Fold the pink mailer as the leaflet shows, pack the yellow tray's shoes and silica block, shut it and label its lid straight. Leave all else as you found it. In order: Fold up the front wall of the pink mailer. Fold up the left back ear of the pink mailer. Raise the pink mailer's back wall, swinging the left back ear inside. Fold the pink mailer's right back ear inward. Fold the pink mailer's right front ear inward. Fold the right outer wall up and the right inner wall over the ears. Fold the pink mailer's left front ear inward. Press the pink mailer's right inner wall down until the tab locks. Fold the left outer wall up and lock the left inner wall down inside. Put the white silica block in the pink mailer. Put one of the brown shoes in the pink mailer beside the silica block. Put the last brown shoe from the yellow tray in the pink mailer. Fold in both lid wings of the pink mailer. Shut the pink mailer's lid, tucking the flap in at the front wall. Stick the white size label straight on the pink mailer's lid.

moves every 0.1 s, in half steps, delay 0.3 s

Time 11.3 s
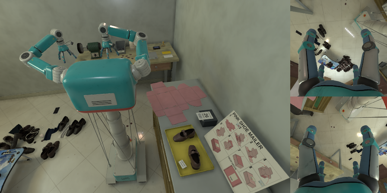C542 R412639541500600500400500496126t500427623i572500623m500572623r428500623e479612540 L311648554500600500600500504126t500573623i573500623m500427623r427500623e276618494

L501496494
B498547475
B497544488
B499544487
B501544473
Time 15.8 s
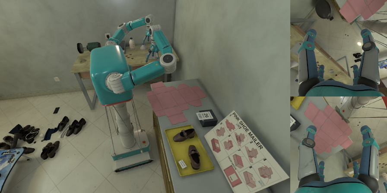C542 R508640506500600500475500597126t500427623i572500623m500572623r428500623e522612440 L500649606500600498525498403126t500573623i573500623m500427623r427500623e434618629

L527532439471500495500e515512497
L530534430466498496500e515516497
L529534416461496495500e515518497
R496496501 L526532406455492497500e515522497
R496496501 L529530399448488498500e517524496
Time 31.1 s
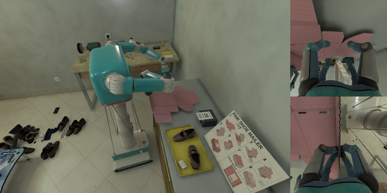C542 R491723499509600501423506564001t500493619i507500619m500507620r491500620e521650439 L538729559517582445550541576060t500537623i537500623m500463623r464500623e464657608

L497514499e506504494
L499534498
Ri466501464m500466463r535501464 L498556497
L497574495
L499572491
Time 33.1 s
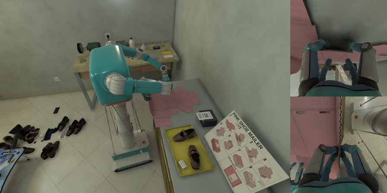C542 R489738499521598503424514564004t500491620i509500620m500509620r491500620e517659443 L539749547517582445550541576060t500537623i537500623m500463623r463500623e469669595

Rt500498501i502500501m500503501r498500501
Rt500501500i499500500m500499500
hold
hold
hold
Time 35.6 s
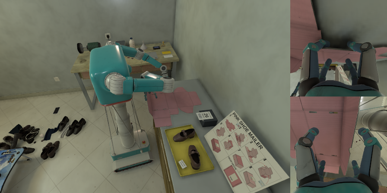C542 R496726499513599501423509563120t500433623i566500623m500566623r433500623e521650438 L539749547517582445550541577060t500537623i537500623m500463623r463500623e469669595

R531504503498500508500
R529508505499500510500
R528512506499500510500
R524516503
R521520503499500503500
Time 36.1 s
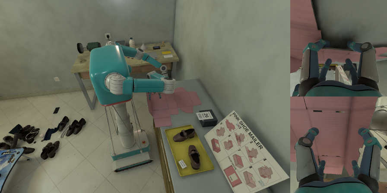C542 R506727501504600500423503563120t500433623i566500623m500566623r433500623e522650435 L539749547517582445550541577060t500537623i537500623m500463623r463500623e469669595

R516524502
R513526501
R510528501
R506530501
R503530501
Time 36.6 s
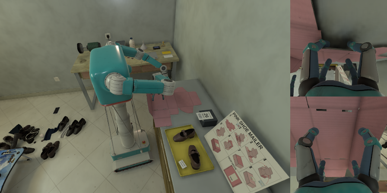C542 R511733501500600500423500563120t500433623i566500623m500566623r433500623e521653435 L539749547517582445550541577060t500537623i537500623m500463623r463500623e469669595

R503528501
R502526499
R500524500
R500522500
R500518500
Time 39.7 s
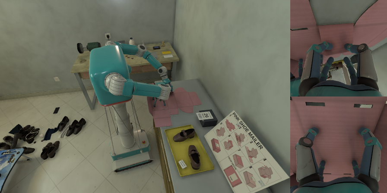C542 R514752502501600499423501563121t500433623i567500623m500567623r433500623e516665439 L540742525528582450567521572047t500528623i532500624m500468624r468500624e475662591

Rt500502501 L501504497503498501500i497500499
R498514497501500502500i497500501 L501492502508498502500t500495499i487500496m500508498r507500498
Ri497500502 L504486502516498502500t500490496i478500492m500516494r515500494
Rt500503501 L502478503524498503500t500481492i468500486m500527487r527500487
Rr499500500 L501470509529496505500t500481491i471500485m500527485r526500486
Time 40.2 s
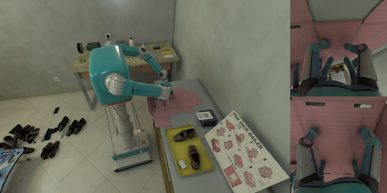C542 R514752502501600500423501563121t500433623i568500623m500567623r434500624e516665439 L540745522527584454566518573041t500527623i532500624m500473623r472500623e477663586

Ri496500501 L501466519534496504500t500485493i479500489m500521489r521500489e529436478
L500466529537496505500t500510507i514500509m500485509r486500509
L503464544538494503500
Rr499500499 L504464557535494503500t500511506i512500507m500487507r488500507
L505470559527496504500t500504502i508500504m500494503r494500503
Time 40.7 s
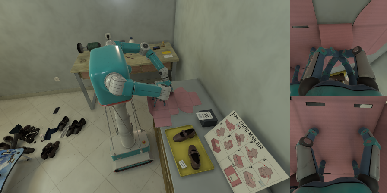C542 R514752502501600500423501563120t500433623i568500623m500567623r434500624e516665439 L540738526526594480564499577003t500509617i507500616m500493615r493500616e484648581

L504478545519498504500i502500501m500498501r498500501
L502488525511500502500
Ri495500502
hold
Rr499500500
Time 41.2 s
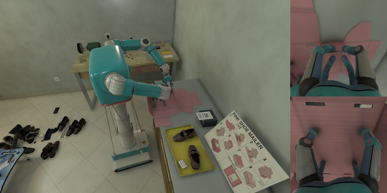C542 R514752502501600499423501563121t500433623i568500623m500567623r433500623e516665439 L541732539524597502561483577027t500520623i520500623m500480623r480500623e486640581

hold
hold
hold
Rt500504500i494500501 L502500499
hold
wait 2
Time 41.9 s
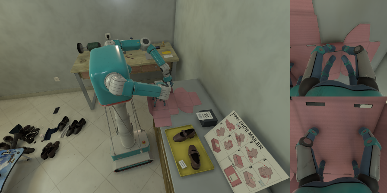C542 R514752502501600499423501563121t500433623i567500623m500567623r433500623e516665439 L541732539524597502562483577027t500520623i520500623m500480623r480500623e486640581

Rm500499501 L511508495500502500500t500496500i496500500m500504500r504500500
Rt500504502r499500501 L521520491500506500500t500495500i495500500m500505500r505500500
Ri493500502 L516530492t500495500i495500500r505500500
L507534493t500499499i498500499m500502499r502500499
L501536494t500491495i486500493m500513493r514500493
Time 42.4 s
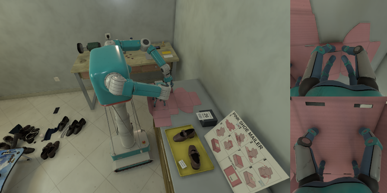C542 R514752502500600500423500563121t500433622i568500622m500567623r433500623e516665439 L543734538524597502563483576022t500517623i518500623m500482623r482500623e486643579

L500532493t500498500i498500500m500502500r502500500
Ri493500502 L501518497t500492497i488500495m500511495r512500495
Ri493500503r499500499 Lt500486492i480500487m500519488r520500487
L500500500t500480485i471500476m500528477r529500476
Ri492500503 Lt500481485i471500474m500527476r528500475
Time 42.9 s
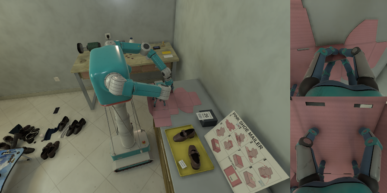C542 R514752502501600500423501563120t500433623i567500623m500567623r433500624e516665439 L544742537524597502564483575008t500511621i510500621m500489621r490500621e486649575

Lt500478481i466500465m500532468r533500466
Rt500504501m500499500 Lt500478481i465500463m500533466r534500464
hold
Lt500478481i465500464
Ri492500502
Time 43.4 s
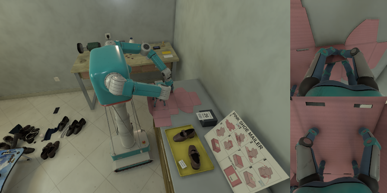C542 R514752502500600499423501563120t500433623i567500623m500567623r433500623e516665439 L544742537524597502564483575001t500507619i508500620m500492619r492500620e486650575

hold
L496494501502500492500e502486506
Rm500499500 L487488499502500484500
Ri491500502 L476482499502498477500
L468480499502498470500
L463480498502500467500e494482528
Rt500504501 L462482497503500465500
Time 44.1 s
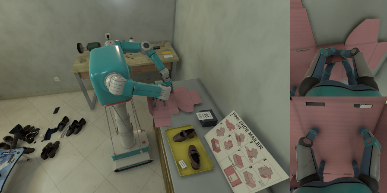C542 R514752502501600499423501563120t500433623i567500623m500567623r433500623e516665439 L542740537534594503562476575001t500507619i508500620m500492620r492500620e486645578

R499514496 L460484493503500465500
L455486494501500466500
Ri490500502 L447492492501500468500
Rt500502501m500498501r501500500 L440498489500500471500
Rt500501501 L436506487499502488500
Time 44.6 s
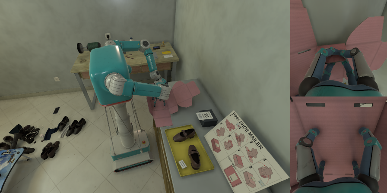C542 R514752502501600499422501563119t500435623i567500623m500568623r432500623e516665439 L533737537562578505550455574001t500507619i508500620m500492620r493500620e483647586

Rm500497501 L436516487498502508500
Rt500500501r501500501 L445526486495500525500
Rt500499501 L452532486492496534500e502496496
Rt500499500 L467532486485488536500
Rt500499500m500497501 L480530484480482532500m500534464r534500466
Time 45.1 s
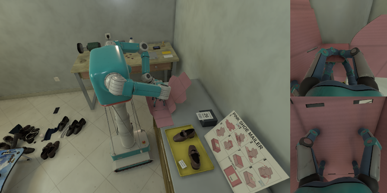C542 R513752502501600499422502563119t500436624i566500623m500568623r433500623e516665439 L521736535570571506544450575002t500506618i507500620m500491620r492500620e480652589

Rt500498500i493500502 L489528483479478530500
Rt500498500r501500500 L494526484478476529500
L499522484480476528500
Rt500497499i494500502m500497501 L502522484480474528500
L504518485482474527500
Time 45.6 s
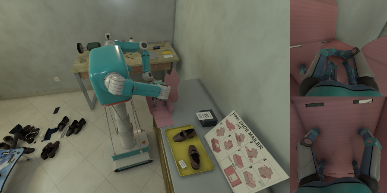C542 R513752502501600499422502563118t500435624i565500623m500567623r433500623e515665439 L517738533552585506538471588001t500505616i507500620m500491621r491500619e480651589

Rt500497499 L504518485481476525500
Ri495500501 L504516488483480521500t500481485m500536463
Rt500498499 L502516489486486514500
L502514492489494509500
hold
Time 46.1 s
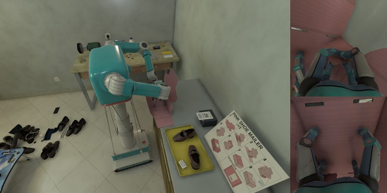C542 R513752502500600499422501563119t500433623i566500623m500566623r433500623e515665439 L518738530534594505519488597001t500505616i507500620m500490621r491500620e481651587

Ri495500502
hold
Ri495500502m500499501
R502516499500504500500t500499500 L499516498496506498500
R499516503500506500500i495500502 L499516503496510491500
R500516507500508500500i495500502m500499500 L499520506497512481500
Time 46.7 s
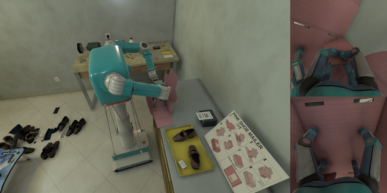C542 R513752502500600500422500563120t500432623i566500623m500566624r434500623e516665439 L518738530532595505517489598001t500505616i507500620m500490621r491500620e481651587

R499516510500510500500t500500501r499500500 L498522508498512475500
R499516510500510500500t500501501 L496524508498508475500
R497514509500508500500t500502501m500499500 L496524505498502479500
R498514508m500501500 L502520506498500489500
Rt500503501i492500502m500501500r497500500 L506518506
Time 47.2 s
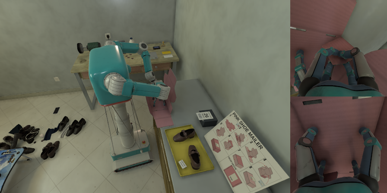C542 R513752503500600500426500567122t500431623i569500623m500566624r435500623e515666440 L517739530549587502523484596002t500505616i508500619m500490622r490500620e478655590

Rt500504501
Ri491500502
Rt500505500r496500499
Ri490500502
Rm500502499
Rt500505501 L506518506498502497500
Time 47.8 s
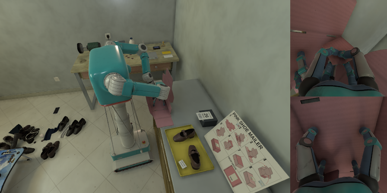C542 R513752504501600500427500568121t500431623i569500623m500566623r435500624e515666440 L516739530553584503522483596002t500505616i508500619m500490622r490500620e477657590

R499512503t500508501m500497500r503500500 L502520503499502491500e495518496
R497494495i492500501m500495500r510500500e507490496 L498522501501500487500
R494476480500500500500t500506501i493500501m500494500r506500500 L496522498500500486500
R503466450499490496500t500503500i495500500m500495500r506500500 L493518497498500487500
R510470424501480490500t500501500i496500499m500495500r504500500 L491516497498502489500
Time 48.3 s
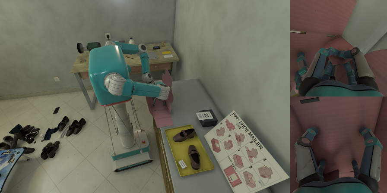C542 R513752504500600500427500568118t500434622i567500623m500565623r433500623e515665440 L515740530557582503522481596001t500505616i508500619m500490622r490500620e477659589

R515482406500472486500t500501500i496500500 L491516497
R517490400499466484500t500502500 Li466500465r536500463
R521492397497464485500t500503500 L492516498497500502500
R521494397498466487500t500514501i478500500m500477500r523500500
R519496406498468487500t500502500i499500500m500499500r501500500
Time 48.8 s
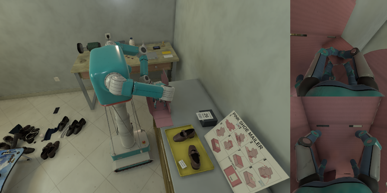C542 R515746484510600500415508553104t500440623i558500623m500558623r443500623e521656423 L515741529565575505520477595001t500505617i508500619m500490621r490500620e476662589

R522496421499470488500
R530496451499476491500i510500499e501472466
R537498480497482495500
R532498508497488499500
R519498526
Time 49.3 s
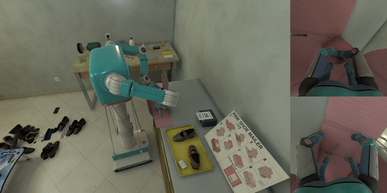C542 R521745462520598503406518529095t500445623i553500624m500553623r447500623e522648404 L515741529566575505519477595001t500505617i508500619m500490621r490500620e476663589

R504498536500502500500m500501500r499500500
R495498539500506500500
R491496530503514501500
R490496521504524499500
R489496517507532500500
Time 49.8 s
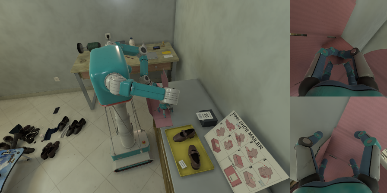C542 R526745467520598503405519523100t500443623i557500623m500556623r444500623e523648410 L515741529566575505519477595001t500505617i508500619m500490621r490500620e476663589

R488494518508536502500
R485492517507536503500
R484490520508536502500
R483490521508538502500
R483490521507538500500
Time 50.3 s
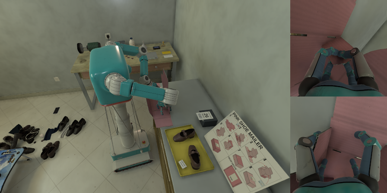C542 R524744472521598503414517547100t500443623i557500623m500556623r444500623e522652412 L515741529566575505519477595001t500505617i508500619m500490621r490500620e476663589

R484490523507538500500
R487490523508536502500r498500500
R487492528508538502500
R485492532507536503500t500502501
R483492535506530501500
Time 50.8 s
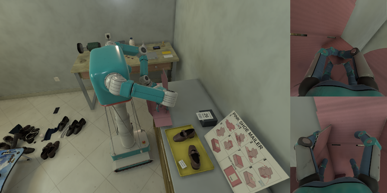C542 R519742478521598503435511575101t500442623i557500623m500556623r445500623e521657414 L515741529566575505519477595001t500505617i508500619m500490621r490500620e476663589

R481494537507520500500i499500500m500499500r499500499
R480496539507504500500t500515500i480500500m500480500r520500500
R479494540507486500500t500527497i464500495m500464495r536500495
R483494540507474500500t500537493i452500487m500452487r548500487
R490494543509468499500t500538492i461500486m500461486r539500485
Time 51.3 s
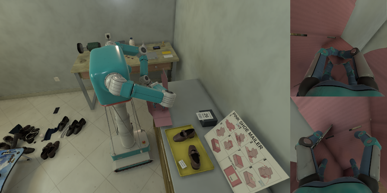C542 R515741487521598505456505590100t500442624i556500623m500556623r444500623e519662420 L515741529566575505519477595001t500505617i508500619m500490621r490500620e476663589

R502494542509466499500t500500499i521500503m500521503r479500503e504486517
R510496529508466497500t500492502i525500508m500525508r475500508e505484511
R515496519505472497500t500476504i535500509m500535509r465500509
R515498512502480496500t500483501
R509498506502490499500t500484500i510500500m500510500
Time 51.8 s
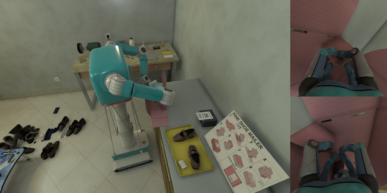C542 R513740497518597516436499577039t500468621i521500619m500521619r480500619e520660424 L515741529566575505519477595001t500505617i508500619m500490621r490500620e476663589

R504498502502496499500
hold
Rt500498500
Rt500500501
Rt500501501
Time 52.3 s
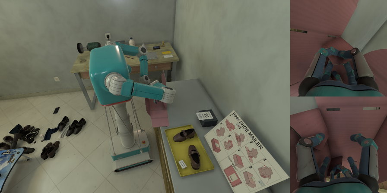C542 R515740499518596521427499568086t500447623i547500623m500546623r454500623e520659424 L515741529566575505519477595001t500505617i508500619m500490621r490500620e476663589

R502500499t500503501
Rt500503500
Rt500504500
Rt500504500
Rt500503500
Rt500503499
hold
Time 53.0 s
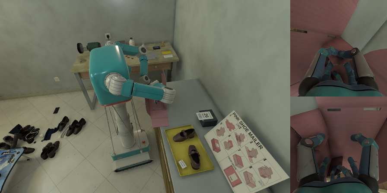C542 R515740499518596521427499569083t500451624i547500623m500547623r453500623e520659424 L515741529566575505519477595001t500505617i508500619m500490621r490500620e476663589

hold
hold
R493498497498508501500
R484498491498516501500t500499500
R477492484497526502500
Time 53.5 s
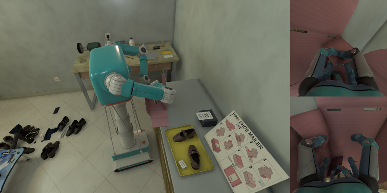C542 R515740499518596521427499569079t500454623i547500623m500547623r453500623e520659424 L515741529566575505519477595001t500505617i508500619m500490621r490500620e476663589

R473482477495534503500
R473454470495538503500t500499501
R474430464492536503500
R455432465492532503500
R431452464495526503500
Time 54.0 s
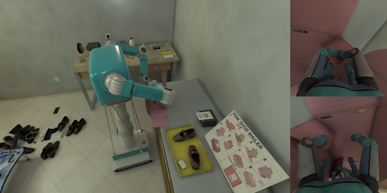C542 R509736494520597513447500585080t500454623i547500623m500547623r453500623e520661423 L515741529566575505519477595001t500505617i508500619m500490621r490500620e476663589

R411478460497518502500
R402498454496512501500e487532513
R400510454496510501500e482540517
R406512456497510499500
R431520469498508501500
